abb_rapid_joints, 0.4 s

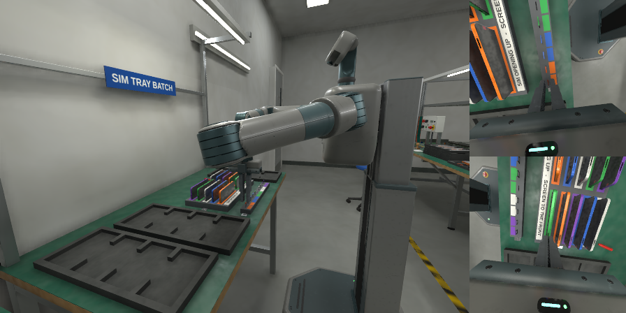R joints 92 29 -95 113 -90 85 -6, 533 -86 920, 0 0 -100, 100 1 0, 2. L joints 77 51 -90 136 76 -89 -4, 420 218 856, 0 0 -100, -100 0 0, 13. Torso joints 683. Base. Camera 152 997 1193, 37 -91 -19, -93 -37 -2
T_ROB_R: MoveAbsJ [91.9,28.8,-95.3,112.8,-90.2,85.3,-6.5], vmax, fine, tool0;
T_ROB_R: g_MoveTo 1.5;
T_ROB_L: MoveAbsJ [76.7,50.8,-90.2,136.3,76.3,-88.9,-4.1], vmax, fine, tool0;
T_ROB_L: g_MoveTo 13.2;
Set_torso [683.1];
Set_base [0.0,0.0,0.0];

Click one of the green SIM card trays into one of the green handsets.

T_ROB_R: MoveAbsJ [91.0,28.3,-95.7,112.5,-91.3,84.7,-6.1], vmax, fine, tool0;
T_ROB_R: g_MoveTo 0.0;
T_ROB_L: MoveAbsJ [75.6,50.8,-90.8,135.9,74.8,-88.3,-4.4], vmax, fine, tool0;
Set_base [0.0,0.1,0.0];
